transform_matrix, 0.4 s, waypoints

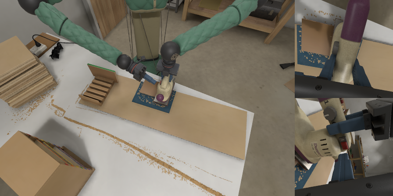R 810 -21 973, 60 77 -22, 14 17 97, 0. L 785 56 960, 1 1 -100, 42 91 1, 34. Base. Camera 1306 -76 1669, -49 1 -87, 8 100 -3
right matrix: -0.785 0.142 0.603 0.810 0.619 0.172 0.766 -0.021 0.005 0.975 -0.223 0.973; gripper: 0.000
left matrix: -0.906 0.424 0.009 0.785 0.424 0.906 0.007 0.056 -0.005 0.010 -1.000 0.960; gripper: 0.034
base: 0.000 0.000 0.000

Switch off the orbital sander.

right matrix: -0.786 0.142 0.602 0.805 0.618 0.172 0.767 -0.029 0.005 0.975 -0.223 0.973
left matrix: -0.904 0.427 -0.002 0.778 0.427 0.904 0.002 0.047 0.003 0.001 -1.000 0.954; gripper: 0.024
base: 0.000 0.000 -0.001
